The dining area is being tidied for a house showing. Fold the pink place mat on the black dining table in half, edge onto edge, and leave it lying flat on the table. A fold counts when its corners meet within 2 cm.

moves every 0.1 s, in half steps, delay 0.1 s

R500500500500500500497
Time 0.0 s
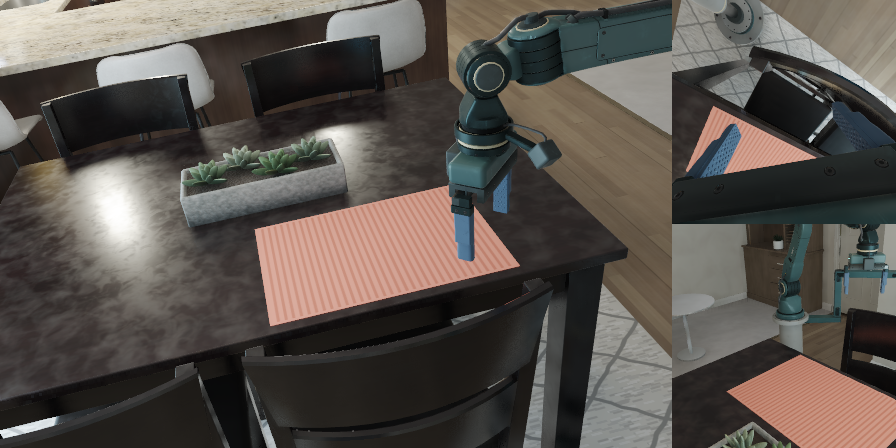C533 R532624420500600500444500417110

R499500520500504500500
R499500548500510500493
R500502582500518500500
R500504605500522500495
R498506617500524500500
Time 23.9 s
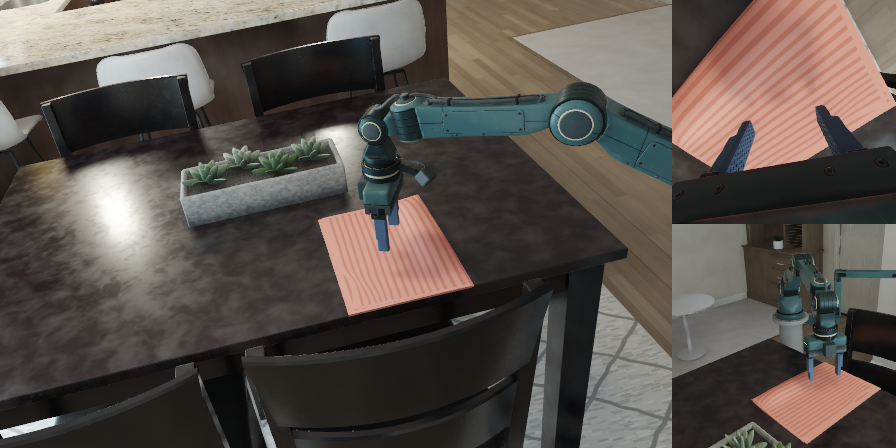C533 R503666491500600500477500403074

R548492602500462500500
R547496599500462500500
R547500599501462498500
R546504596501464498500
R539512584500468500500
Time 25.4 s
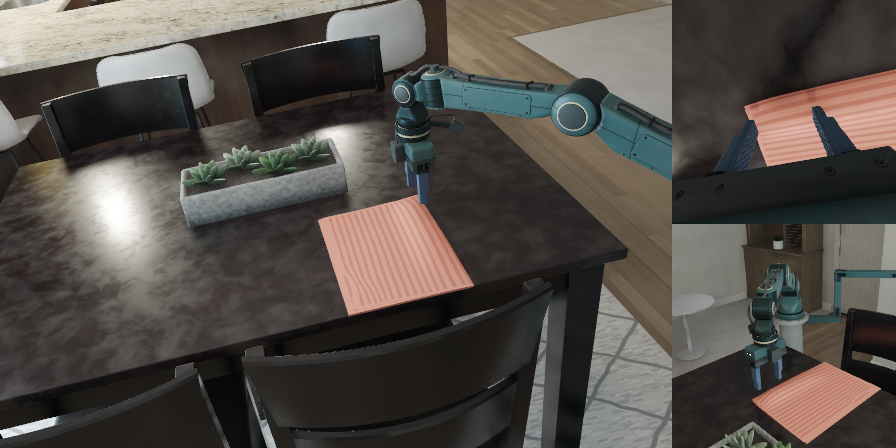C533 R519671524500600500520500402066

R500548500
R500538500
R500528500
R500520500
R500514500
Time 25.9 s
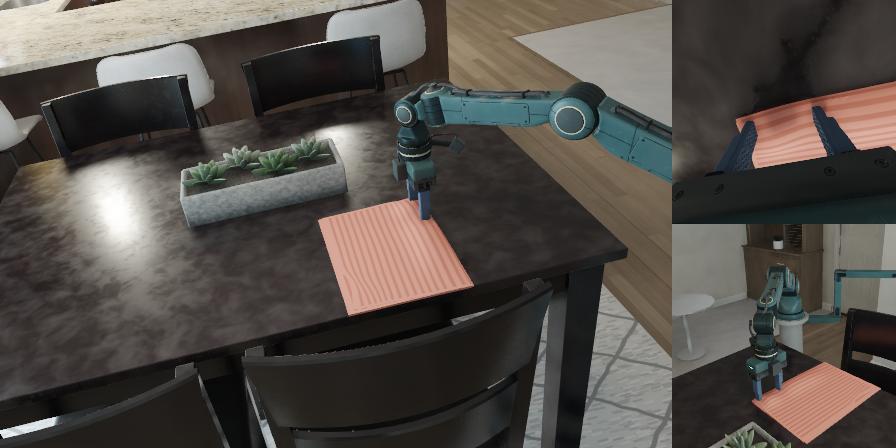C533 R519679524500600500520500402066

R502508501
R503506504
R506506510
R512506517
R515504523
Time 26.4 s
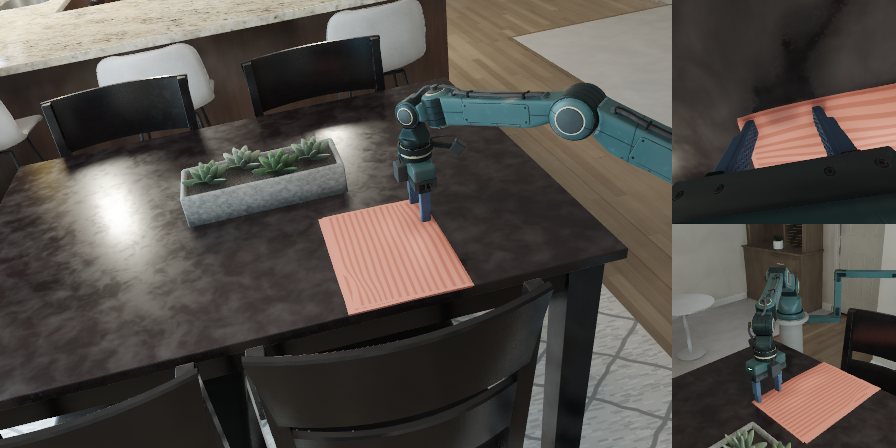C533 R520680525500600500520500402066

R515504523
R510504516
hold
hold
hold
R502484501
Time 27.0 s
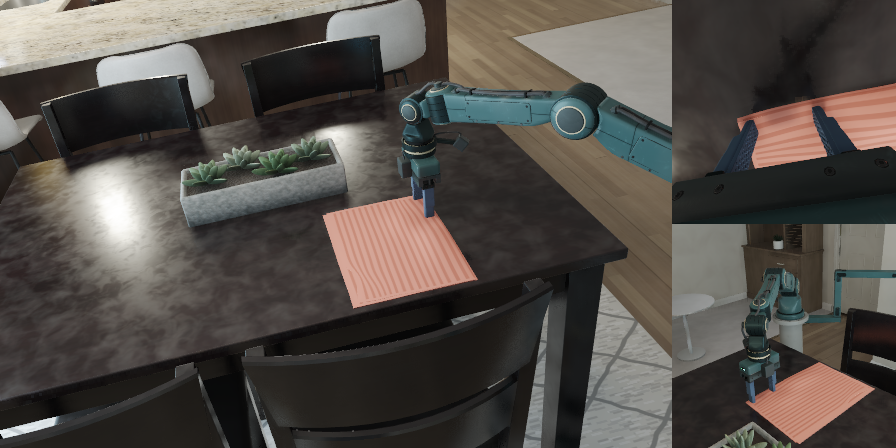C533 R521680528499600500520500402066

R504462500501500498516
R510432498500500500500
R517418493500500500528
R531410486
R544408479500500500521
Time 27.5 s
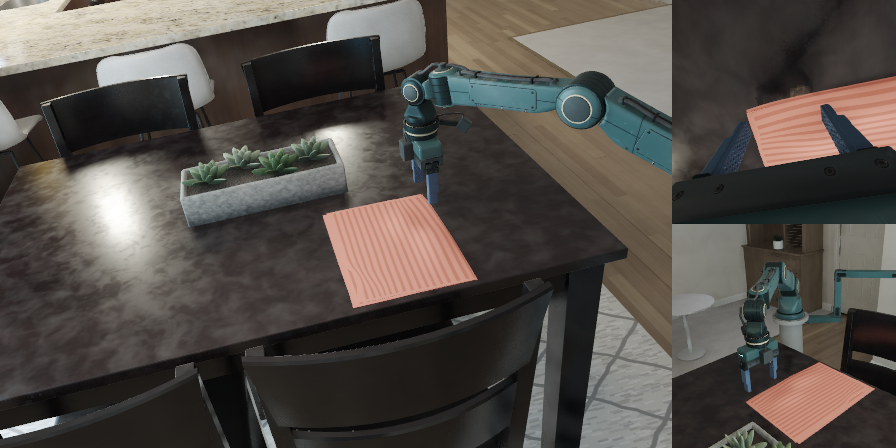C533 R524666527500600500520500402094

R560410474
R571420468500500500504
R582432464
R587442463
R588452461
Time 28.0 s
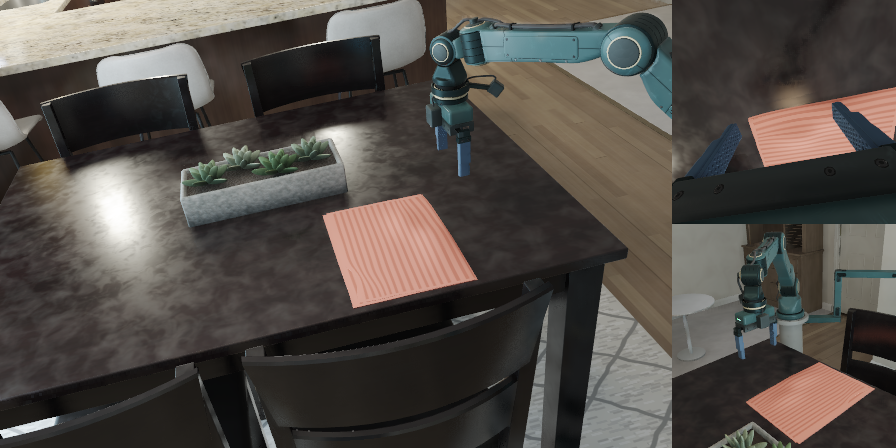C533 R541648519499600500520500402110

R583460463
R557476475
hold
hold
hold
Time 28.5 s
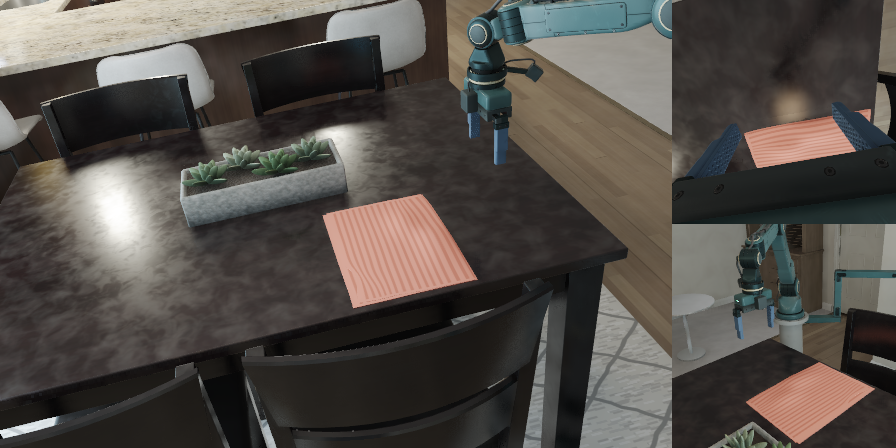C533 R552642514499600500520500402110

hold
hold
hold
hold
hold
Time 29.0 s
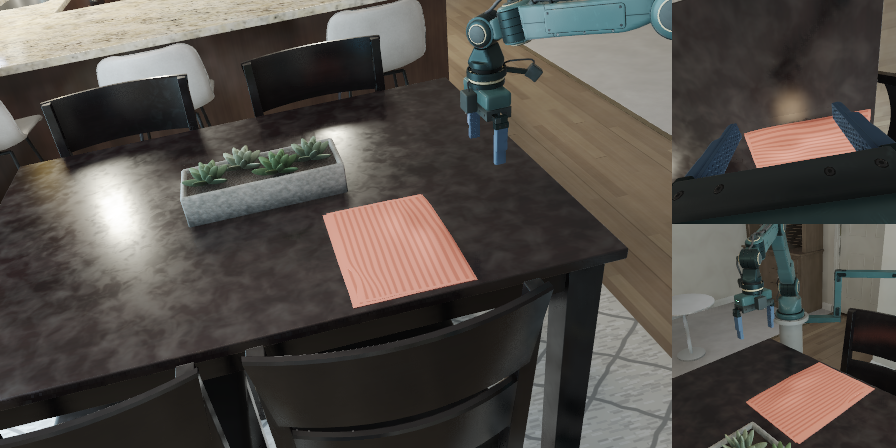C533 R552643514500600500520500402110

hold
hold
hold
hold
hold
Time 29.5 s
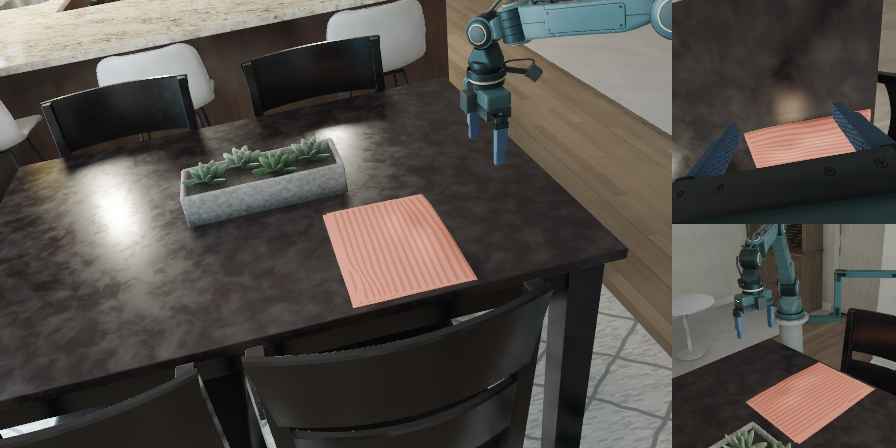C533 R552643514500600500520500402110

done
